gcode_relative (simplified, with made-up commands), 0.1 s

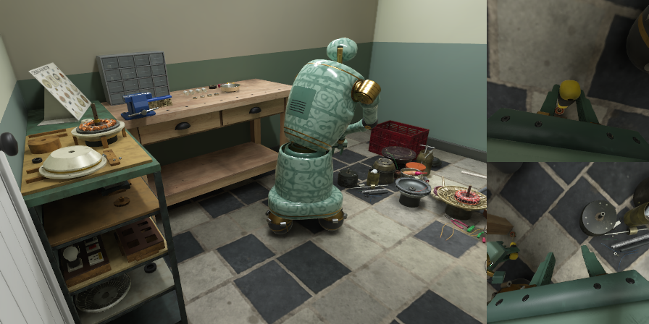R 484 158 321, 16 26 -95, 85 -53 0, 51. L 274 311 122, 0 -7 -100, -100 -1 0, 32. Base. Camera -1197 -1228 1237, 48 77 -42, 84 -54 -5

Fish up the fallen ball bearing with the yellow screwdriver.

T2 G91 G1 X-0.6 Y3.4 Z2.3 A-0.7 B-0.4 C0.0 S22.8
